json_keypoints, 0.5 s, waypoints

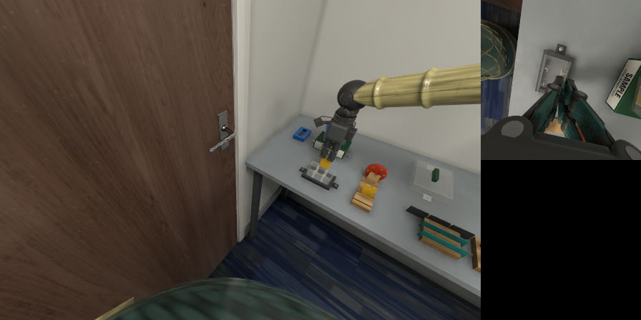R 749 -49 113, 0 1 -100, 96 -26 0, 3. Camera 126 33 583, 67 30 -68, 41 -91 0
{"arm": {"points": [749.6, -50.6, 232.8, 738.1, -46.4, 112.9, 760.7, -52.5, 112.8]}}

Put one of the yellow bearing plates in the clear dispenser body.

{"arm": {"points": [750.9, -50.3, 204.9, 741.1, -46.4, 84.9, 760.4, -51.7, 84.8]}}
